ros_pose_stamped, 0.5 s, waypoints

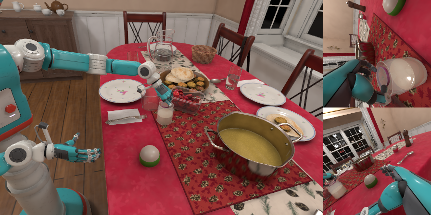R 357 76 877, 17 97 -18, 99 -17 0, 63, tips 10 -19 75, 14 80 75, 3 81 77, -8 81 74, -19 78 60. L 447 412 853, 19 39 -90, -89 45 0, 19, tips 10 -10 73, 10 -50 73, 4 -29 45, -7 -27 39, -14 -26 36. Camera 704 -182 1298, -35 73 -58, 88 47 7
right_pose: {position: {x: 0.3572, y: 0.0764, z: 0.8775}, orientation: {x: -0.587, y: -0.494, z: -0.490, w: 0.414}}
right_gripper: {position: 0.0634}
right_thumb: {thumb_x: 0.0101, thumb_y: -0.0188, thumb_z: 0.0753}
right_index: {index_x: 0.0136, index_y: 0.0801, index_z: 0.0751}
right_middle: {middle_x: 0.0025, middle_y: 0.0812, middle_z: 0.0765}
right_ring: {ring_x: -0.0083, ring_y: 0.0813, ring_z: 0.0740}
right_little: {little_x: -0.0192, little_y: 0.0785, little_z: 0.0598}
left_pose: {position: {x: 0.4470, y: 0.4124, z: 0.8527}, orientation: {x: -0.511, y: 0.830, z: 0.118, w: 0.189}}
left_gripper: {position: 0.0194}
left_thumb: {thumb_x: 0.0100, thumb_y: -0.0100, thumb_z: 0.0725}
left_index: {index_x: 0.0104, index_y: -0.0497, index_z: 0.0727}
left_middle: {middle_x: 0.0038, middle_y: -0.0290, middle_z: 0.0450}
left_ring: {ring_x: -0.0065, ring_y: -0.0271, ring_z: 0.0394}
left_little: {little_x: -0.0144, little_y: -0.0264, little_z: 0.0361}

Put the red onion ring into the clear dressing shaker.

right_pose: {position: {x: 0.3570, y: 0.0764, z: 0.8775}, orientation: {x: -0.587, y: -0.494, z: -0.490, w: 0.414}}
right_thumb: {thumb_x: 0.0102, thumb_y: -0.0190, thumb_z: 0.0752}
right_index: {index_x: 0.0135, index_y: 0.0809, index_z: 0.0750}
right_middle: {middle_x: 0.0025, middle_y: 0.0814, middle_z: 0.0761}
right_ring: {ring_x: -0.0084, ring_y: 0.0820, ring_z: 0.0735}
right_little: {little_x: -0.0192, little_y: 0.0787, little_z: 0.0600}
left_pose: {position: {x: 0.4467, y: 0.4126, z: 0.8527}, orientation: {x: -0.511, y: 0.830, z: 0.118, w: 0.189}}
left_gripper: {position: 0.0216}
left_thumb: {thumb_x: 0.0100, thumb_y: -0.0075, thumb_z: 0.0724}
left_index: {index_x: 0.0104, index_y: -0.0518, index_z: 0.0728}
left_middle: {middle_x: 0.0039, middle_y: -0.0290, middle_z: 0.0450}
left_ring: {ring_x: -0.0066, ring_y: -0.0272, ring_z: 0.0392}
left_little: {little_x: -0.0136, little_y: -0.0265, little_z: 0.0354}
